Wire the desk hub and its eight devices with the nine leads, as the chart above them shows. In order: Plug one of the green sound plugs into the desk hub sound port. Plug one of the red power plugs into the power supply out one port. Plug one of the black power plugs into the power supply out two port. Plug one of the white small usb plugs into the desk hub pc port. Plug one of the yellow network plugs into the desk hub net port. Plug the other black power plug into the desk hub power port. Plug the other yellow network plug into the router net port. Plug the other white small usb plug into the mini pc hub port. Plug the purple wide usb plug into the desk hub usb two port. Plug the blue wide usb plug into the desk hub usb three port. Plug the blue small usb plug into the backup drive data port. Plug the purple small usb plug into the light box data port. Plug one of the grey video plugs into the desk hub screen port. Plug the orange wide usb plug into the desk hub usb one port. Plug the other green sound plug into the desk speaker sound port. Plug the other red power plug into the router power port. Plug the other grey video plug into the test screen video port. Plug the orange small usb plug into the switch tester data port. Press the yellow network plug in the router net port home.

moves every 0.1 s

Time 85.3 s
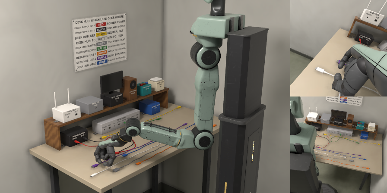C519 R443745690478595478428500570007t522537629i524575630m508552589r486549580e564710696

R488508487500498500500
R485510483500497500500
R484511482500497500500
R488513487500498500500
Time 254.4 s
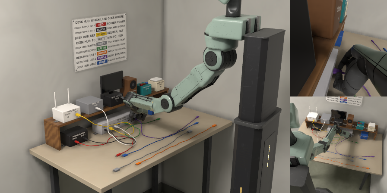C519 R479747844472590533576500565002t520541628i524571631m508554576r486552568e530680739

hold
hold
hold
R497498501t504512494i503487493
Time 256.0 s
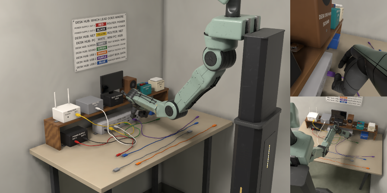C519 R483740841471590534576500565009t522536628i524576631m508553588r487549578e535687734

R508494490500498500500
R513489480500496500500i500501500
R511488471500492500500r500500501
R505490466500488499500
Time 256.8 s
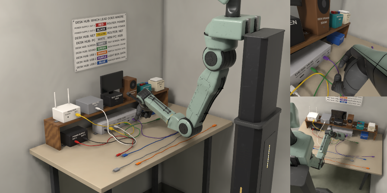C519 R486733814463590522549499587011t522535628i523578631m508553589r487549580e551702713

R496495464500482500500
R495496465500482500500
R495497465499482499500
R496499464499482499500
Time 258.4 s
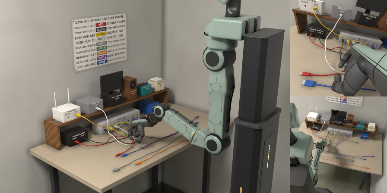C519 R479741751467593482449498586011t522535628i524578631m508553589r487549580e581710683

R496511470500485500500
R497508476499488500500
R498505486499493500500
hold
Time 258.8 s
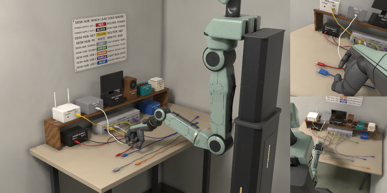C519 R478745740471593477434498575011t522535628i524578631m508553589r487549580e584710681

hold
hold
R495507495
R490514490
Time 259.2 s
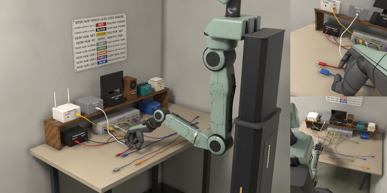C519 R476747738471593477434498575011t522535628i523578631m508553589r487549580e584710681

R491517491
R494516495
R497514497
R499511498
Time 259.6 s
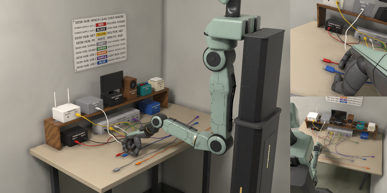C519 R474753736471593476434498575011t522535628i524578631m508553589r487549580e584710681

R496506496
R493504492t500500501
R491505491
R492506492
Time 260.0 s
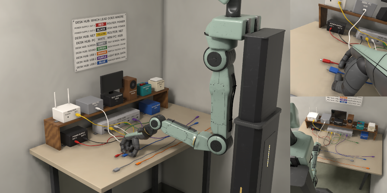C519 R471754734470593477434498575010t522536627i524577630m508553589r487549580e584710682

R495506494t501499502
Rt501498503
hold
Rt500497503i499501500
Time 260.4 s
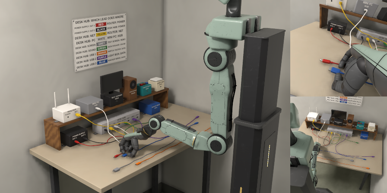C519 R470754733470593477434498575009t522537627i524577630m508553589r487549580e583710682

Rt500499502i500499500
Rt500503501i500495500
hold
Ri500495500
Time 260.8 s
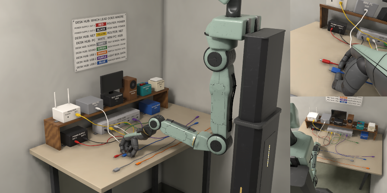C519 R470754733470593477434498575005t522539627i524574630m508553589r487549580e583710682

Ri501495500
hold
Rt500497501i500499500
Rt500507498i501492496m500500499r500500498
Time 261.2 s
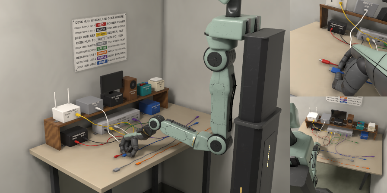C519 R470754733470593477434498575004t523539627i524571630m508553589r487549580e583710682

Rt502516493i503484491m500500496r500500496
Rt503522490i505479487
R500504499m500500496r500500496
R500499499i505479487m500500496r500500497
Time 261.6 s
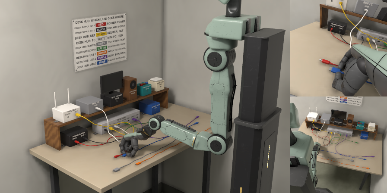C519 R470754733470593477434498575002t523540627i524571630m508553584r487549575e583710682

R500492499t503522489i505478487m500500496r500500497
R500486499t502521489i504479487m500500496r500501497
R501485500500499500500t502517492i504482490m500500496r500501497
R501491500t501513494i502486492r500501497
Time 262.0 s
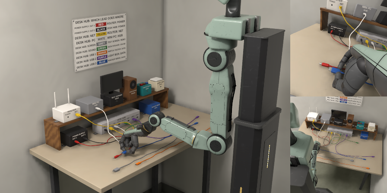C519 R470748732471593476434498575002t522541628i524570631m508553579r487550571e583710682

R500497500t501510496i502488494m500500497r500501497
Rm500501497r500501497
Rr500501498
R501499502500501500500
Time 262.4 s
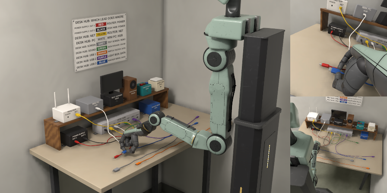C519 R470748732471593476434498575002t522540628i524570631m508554576r487551568e583710682

R505492510500504500500
R510484520500508500500
R515478530500512500500
R518476535500515500500t502512495i503488493r500501500
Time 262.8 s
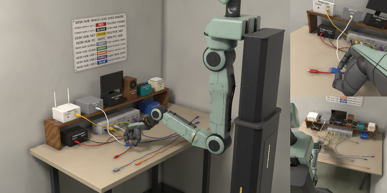C519 R475740743467592481445498584002t522540628i524570631m508554576r487551568e582710682

R520478537500517500500t502514493i503485491
R520482538499517500500t502516492i503483490
R519486537500517500500t502519490i503481488
R519489536500518499500t503521489i505479487
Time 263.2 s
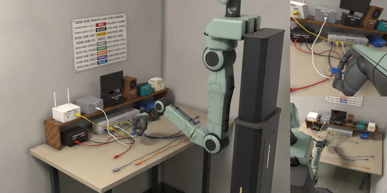C519 R483733758463592488465499594002t522541628i525570632m508554576r487552567e580710684

R519492535500518499500t503523487i504477484
R518494534500518500500
R518498533500518500500
R518500533501518500500i504477484
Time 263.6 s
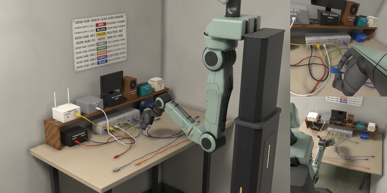C519 R492731775460592498495500600002t523541628i525570632m508554576r487552567e576710687

R518501531501518500500
R518503531500518499500
R517503531500518499500
R517503531501518500500
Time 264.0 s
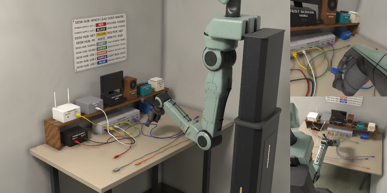C519 R500732789461592509522500597002t522541628i525570632m508554576r487552568e572710691

R517504530501518500500
R517504531500518500500
R513504534500518500500
R508506537500517500500
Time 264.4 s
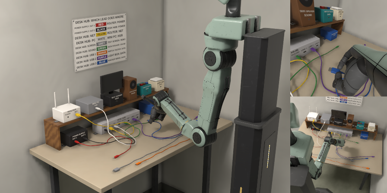C519 R506734804464591519548501588002t522541628i525570632m508554576r487552568e567708699

R500508541500516500500
R492509545501515499500
R487509546501514499500
R484509545501512500500
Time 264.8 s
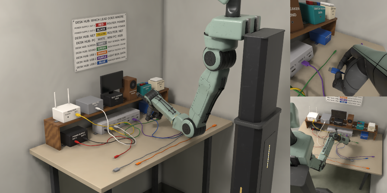C519 R503738824469591526566500575002t522541628i525570632m508554576r487552568e556703714

R484509541501511500500
R485509537500510500500
R484510532500508500500
R483512528501505500500
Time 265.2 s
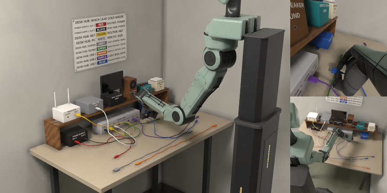C519 R496742841473591530576501566002t522541628i525570632m508554576r487552568e544693730

R483513522501503500500
R484513516
R488510510
hold
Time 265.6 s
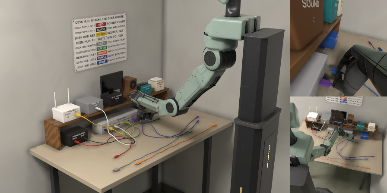C519 R491747847474591531577500564002t522541628i525570632m508554576r487552568e537685739

R498500500
Rt503520489i504479487r500500499
Rt502516492i503483490m500501498r500501498
Rt501512495i502487493
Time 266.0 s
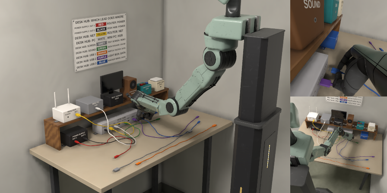C519 R491747847474591532577500564002t522541628i524570632m508555574r486553566e537684739

R499501500m500500499
R498500501m500499501r500499501
R497499503
R496500503499500499500
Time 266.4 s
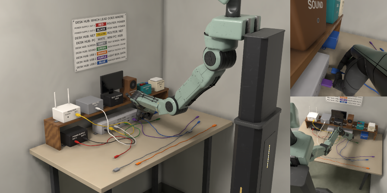C519 R490747848474591531577500564002t521541629i524570632m508554575r487552567e536683740

R496500503
R497500503500501500500
R498500502
R498499502
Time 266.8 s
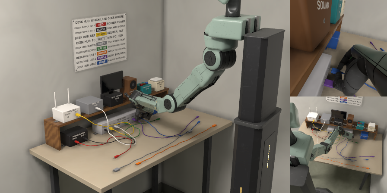C519 R488747849474592531577500564002t521541629i524570632m508554575r487552567e534681742

R498499502
R497500503t502513494i503486492m500500501
R496500503500501500500t503515493i503484491
Rt504517491i504481489
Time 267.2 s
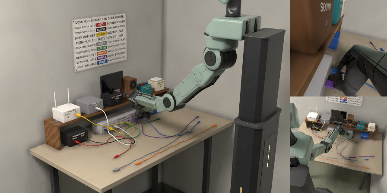C519 R488747849475592531578500563002t520541628i524570632m508554576r487552567e533679743

Rt504519490i504479487
Rt505522488i505477485
Rt505524487i505476484
hold
R496499502
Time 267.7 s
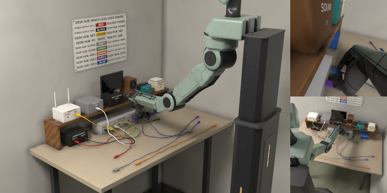C519 R488747849475592531578500563001t520541628i524570632m508554576r487552567e533679743

R495499503i505475483
R494498503
R493498504501501500500
R493498504501501501500
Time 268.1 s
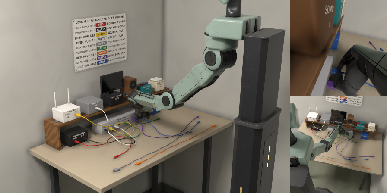C519 R487747850475592532579500562001t519542628i524571632m508554576r487552567e532677744

R493499504502500502500
R493499504503500502500
R492499505504500502500
R492500505503500502500
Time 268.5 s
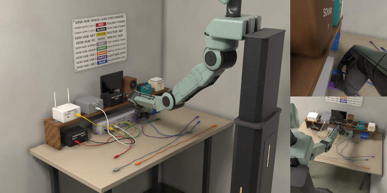C519 R486746851473589536579500561001t517542628i524571632m508554576r487552567e532678743

R492500505502500502500
hold
hold
hold
R497499500t505512494i503486492
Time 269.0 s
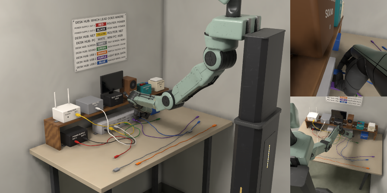C519 R486746852472589536579500561001t518542628i524571633m508554576r487552567e531677744

R498499499t499500500i500499500
Rt499499500i499500500
R499499499i498501500
R504494496t500498500i500501499
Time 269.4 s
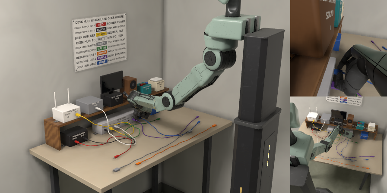C519 R485746852471589537579500561002t517542628i524572633m508554576r487552567e532678743

R508488492t500498500i500501499
R510485492t501495500i500505499m500500501r500500501
R509487493t502495500i499505499m500499506r500498506
R505493496t503497501i499503499m500498509
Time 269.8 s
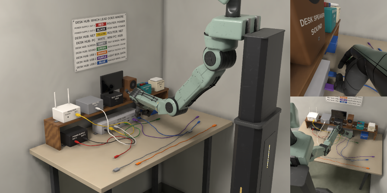C519 R489740848471589537579500561008t518537628i524576632m508554578r487551569e536685738

R502499499500500500500t504499501m500498509r500499506
Ri500499499m499500507r500499506
Rr500499506
R501498499m500501503
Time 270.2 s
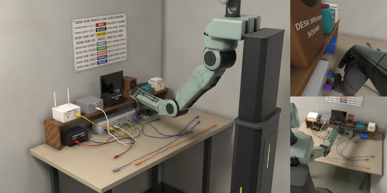C519 R489740848471589537579500561009t522536629i523577631m508552588r487549577e537685738

R510494492
R521491485500502500500m500500501r500500501
R533493482499506499500
R541496483499509499500
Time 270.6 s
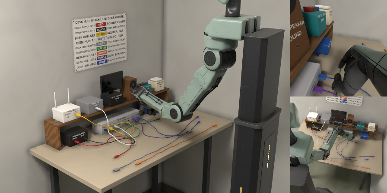C519 R498737843473589537582500558009t522536629i523576631m508552589r487549579e543692732

R545500486499512499500
R547503487498513499500
R547503487497513499500
R548503487497514498500
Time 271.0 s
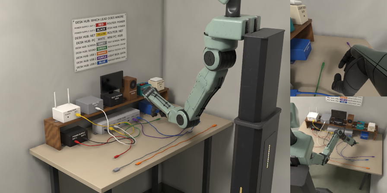C519 R519737837481590539591501542009t522536629i523576631m508552589r487549579e551697726

R548503488498514498500
R548503488498514499500
R547503488498514499500
R547503488497514499500
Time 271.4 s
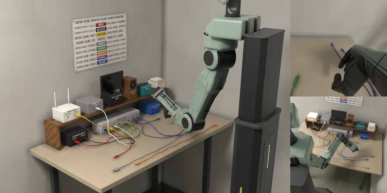C519 R540738832490591540597501523009t522536629i523576631m508552589r487549579e557700723

R548503487497514499500
R548503487498514499500
R547503488498514499500
R547503488497514499500
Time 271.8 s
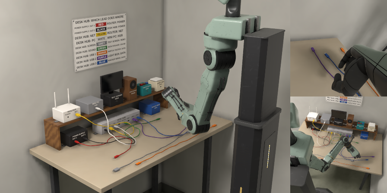C519 R561740826498593538600501502009t522536629i523576631m508552589r487549579e563702721

R547503488497514499500
R547503488498514499500
R547503488498514500500
R547503488497513500500
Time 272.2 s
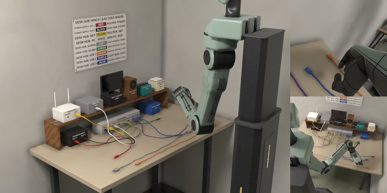C519 R580741821505594535599501483009t522536629i523576631m508552589r487549579e569703721

R547503488497513500500
R545503488498513500500
R538502490498512500500
R528502493499509499500
